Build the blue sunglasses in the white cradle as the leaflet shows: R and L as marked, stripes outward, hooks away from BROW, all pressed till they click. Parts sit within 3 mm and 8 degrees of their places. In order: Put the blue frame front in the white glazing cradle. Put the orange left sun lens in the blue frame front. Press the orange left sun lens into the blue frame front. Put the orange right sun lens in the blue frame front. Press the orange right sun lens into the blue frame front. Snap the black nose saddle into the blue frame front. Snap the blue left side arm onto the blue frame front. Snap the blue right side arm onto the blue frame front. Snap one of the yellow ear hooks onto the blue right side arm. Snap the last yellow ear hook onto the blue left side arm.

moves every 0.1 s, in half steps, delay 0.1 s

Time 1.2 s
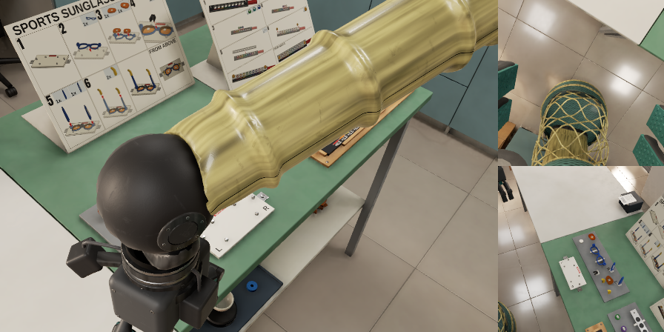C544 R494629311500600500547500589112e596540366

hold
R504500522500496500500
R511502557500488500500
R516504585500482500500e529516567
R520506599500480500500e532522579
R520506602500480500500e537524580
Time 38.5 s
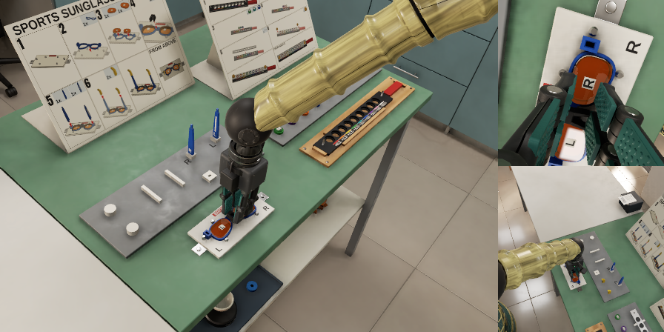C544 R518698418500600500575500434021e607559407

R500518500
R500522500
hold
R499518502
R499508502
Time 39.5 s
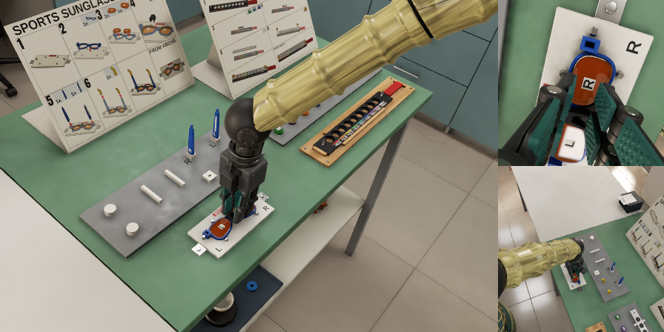C544 R518698418500600500575500434021e606559407

hold
hold
R500502497
R500504497
R500504500
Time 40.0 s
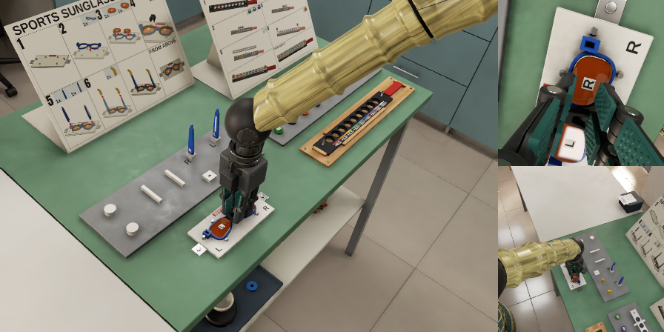C544 R518699418500600500575500434021e606559407

hold
hold
hold
R500500500500500500510
R500500500500500500509
hold
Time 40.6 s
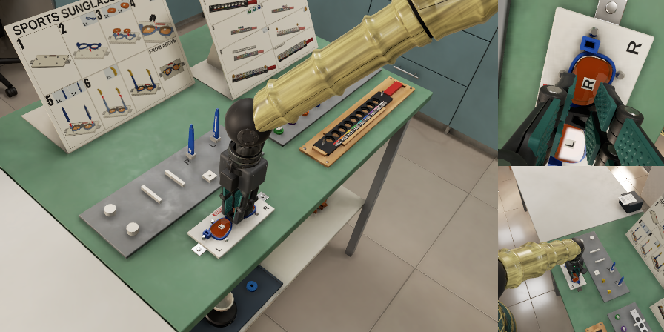C544 R518699418500600500575500434021e606560407

hold
R500492497e506498502
R501476498e514494499
R499456507500494500500e524490500
R494436519500486500500e536492507
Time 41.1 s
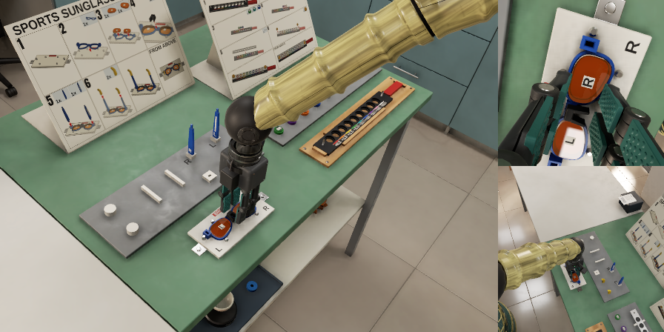C544 R518697418500600500575500434030e608559407

R491442532500476500500e535502520
R487466545500468500500e525520532
R485484551501466498500e515530537
R484488549501464498500
R486486549500464500500
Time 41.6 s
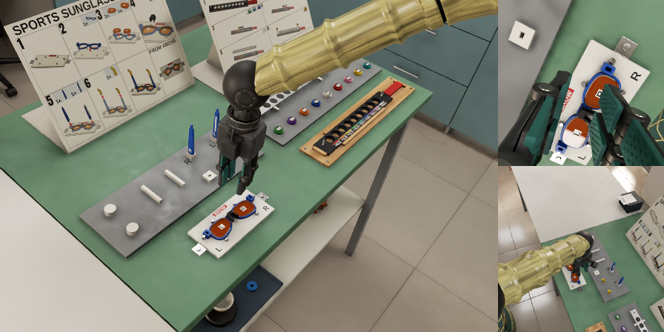C544 R516685428500600500589500454030e616562413

R488484548500464500500
R486486549502464501500
R484488549502464501500e508532531
R486486549500464500500e505534531
R486486549500464500500e502530525
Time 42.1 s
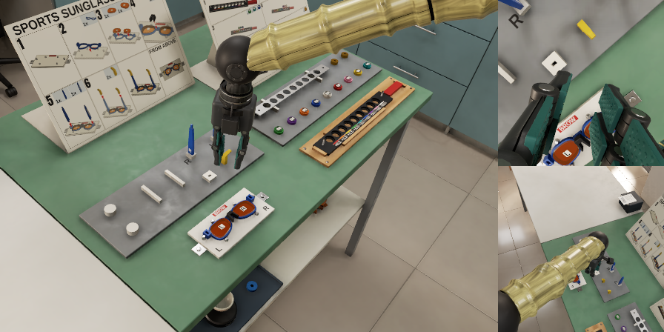C544 R512681442500600500599500487030e618570422

R486486549503464500500e500530521
R485486548502462501500
R488486548500464500500
R486486549500464500500
R485488548502464501500
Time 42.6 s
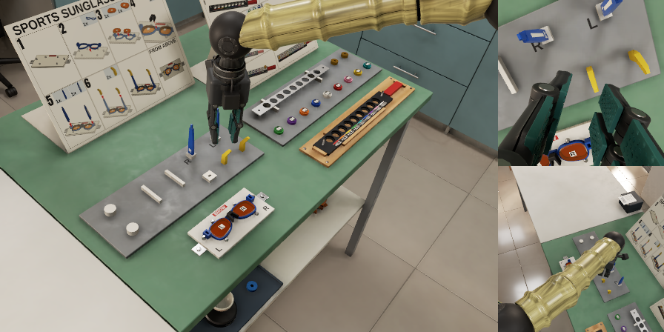C544 R508677456500600499597500523030e618578428

R485486548503464500500
R486484549501464498500
R485486548500464500500e490530515
R486488549502464501500e488530516
R488486550502464501500e485526511
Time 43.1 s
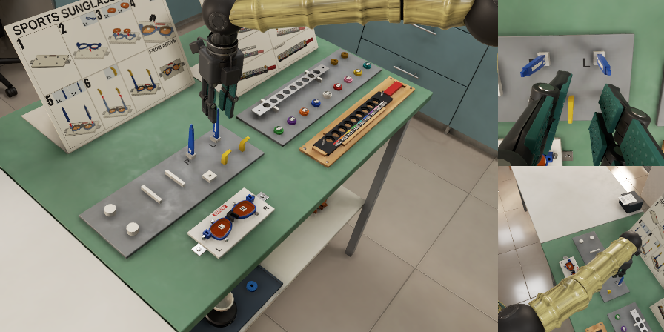C544 R504673470500600499583500555030e614586432

R487494542502468501500e482524508
R491512532500474500500e482526508
R493518520500484500500e486520507
R498516509e495510503
R500508500503498500500e500504503
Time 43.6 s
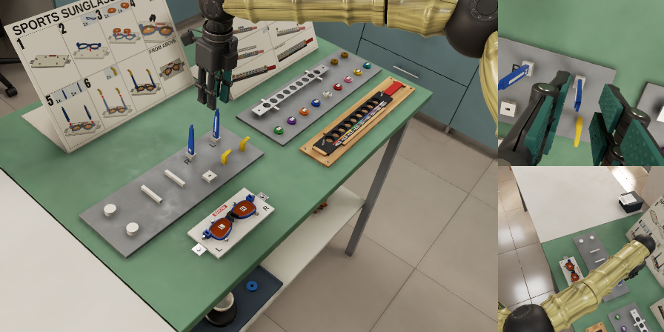C544 R501674481500600499566501575030e610593435

Re502500501
hold
hold
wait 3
R500496497
hold
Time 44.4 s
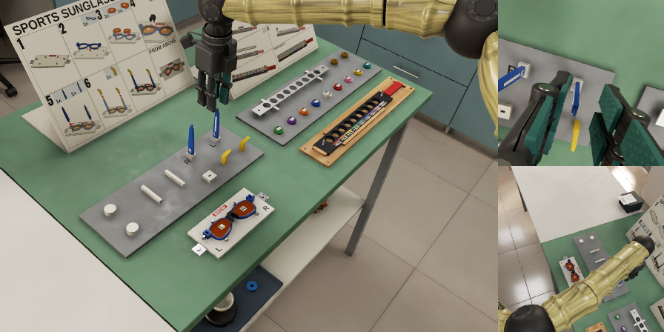C544 R501676481500600500565500576030e610593435

hold
hold
R500528497500502500500
R498556496
R500564497
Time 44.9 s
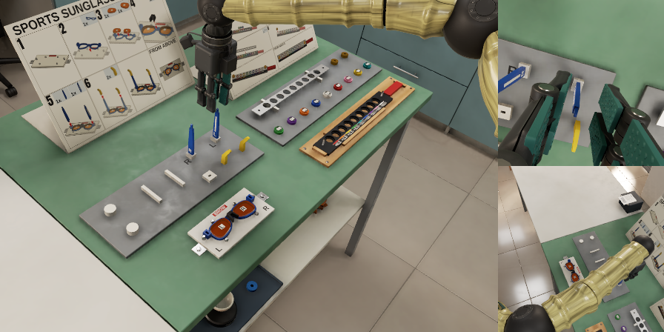C544 R501677480500600500565500576030e610594435

R500554497
R501536496e501518508
R500518497
hold
hold
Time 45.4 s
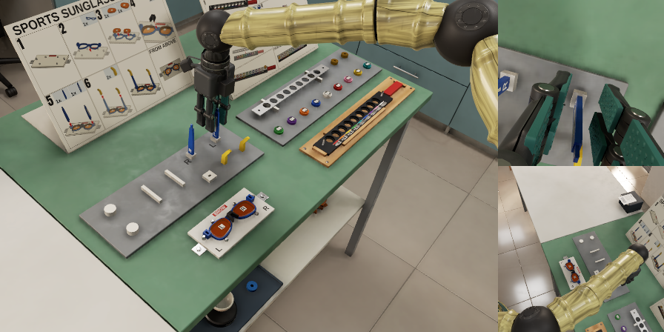C544 R501691480500600500566500575030e608599437

hold
R501500498499502502470
hold
R500500500500500500500
R498498499
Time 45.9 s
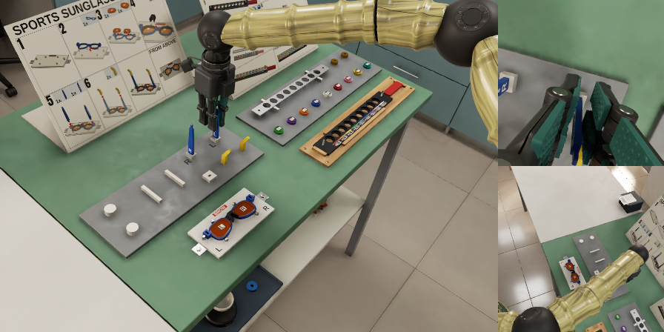C544 R501691480500600499566501575005e609599437

hold
R500498497
R500484497
R500458497
R499438483
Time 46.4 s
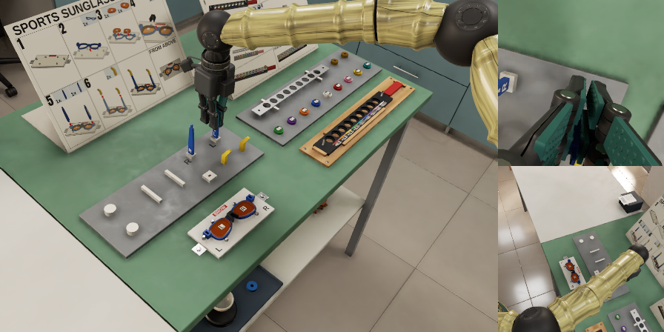C544 R501690480500600500566500575005e609598437

R498432456
R496450428e519462485
R496480407e516468488
R494502397e509472487
R494506394500498500500e503470484
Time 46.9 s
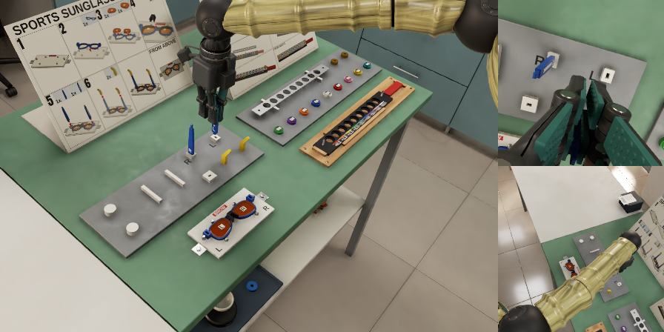C544 R501677466500600500566500575005e613588433

R494506391e500472482
R495504393e496474480
R494506394e491474479
R494506394e487474478
R495506393e483476477
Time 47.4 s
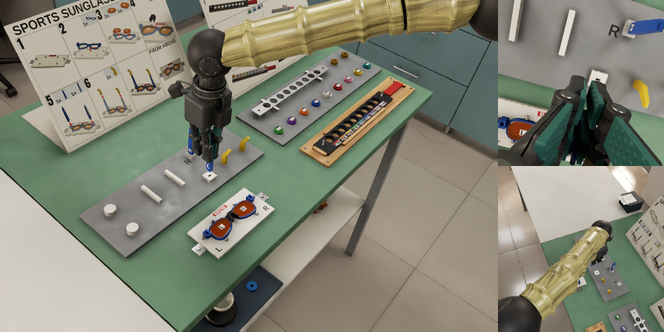C544 R499679436500600501566500576005e612580428

R495506393
R496512407497498500500
R496526428
R497530458
R497522482e490508502
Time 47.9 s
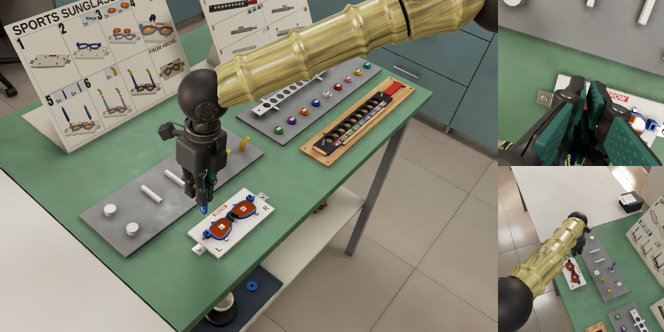C544 R498682410500600500565500576005e607574421

R498510496e498508506
Re500504503
hold
hold
hold
R512502492
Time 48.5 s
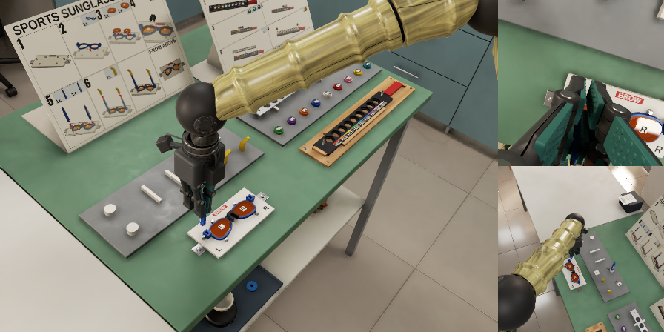C544 R497686408500600500565500576005e605575421

R522506484
R517508486
R505508494
R500508500
R499510502
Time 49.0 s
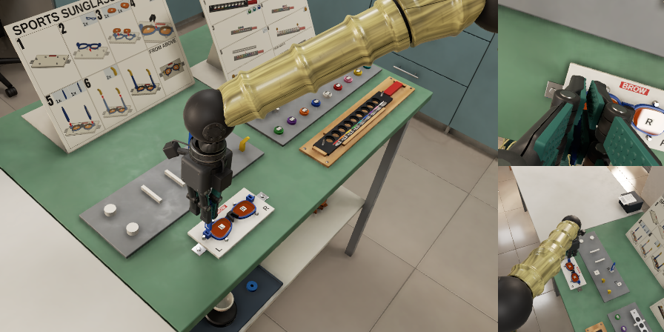C544 R501687406500600500565500576005e607574421

R500510500
R501512498
hold
hold
R498500499
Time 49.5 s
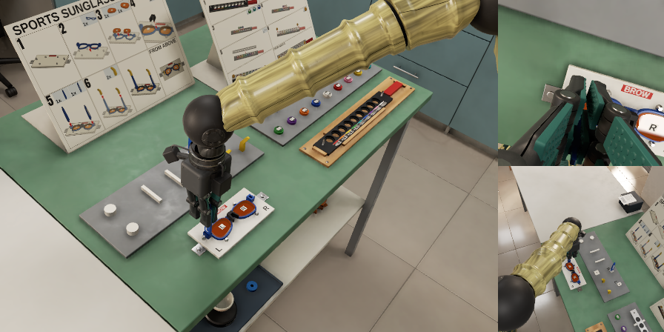C544 R501690406500600500565500576005e606575421

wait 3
R500500500
R500502500
hold
hold
R500508500e499506504
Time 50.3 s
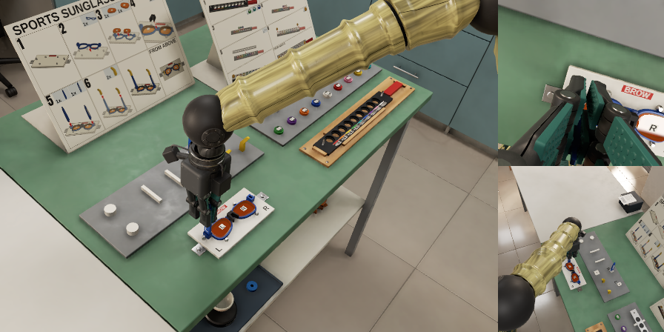C544 R501690406500600500565500576005e605575421

R500514500e498508506
R500518500e495508503
R500520500e495506503
R500520500
R500518500
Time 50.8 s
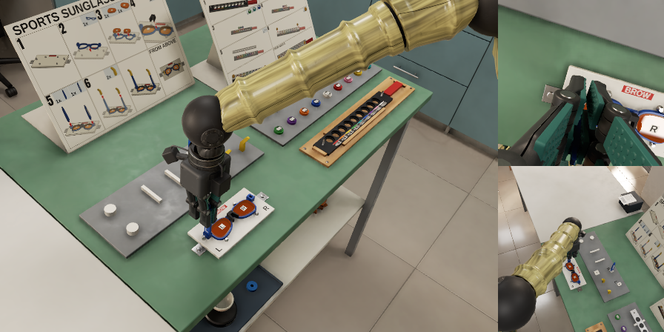C544 R500690406500600500565500576005e605576422

R502508501
R502498501
R500496500
hold
hold
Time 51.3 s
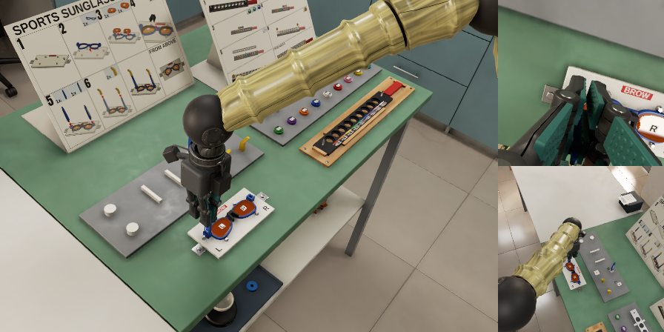C544 R501690406500600499565501576005e606575421

R500498500
hold
R500498500
R500498500
hold
hold
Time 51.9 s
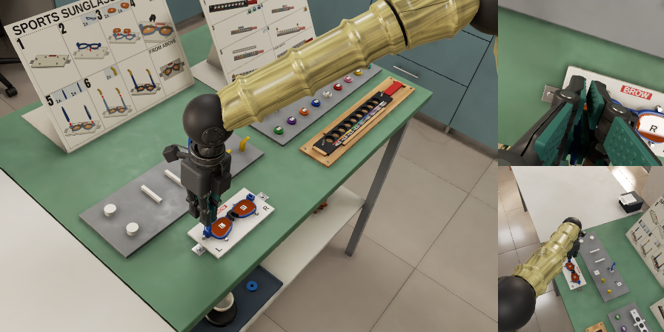C544 R500690406500600499565501576005e606575421

R500502500
R500504500
hold
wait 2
R501500498500500500524
hold
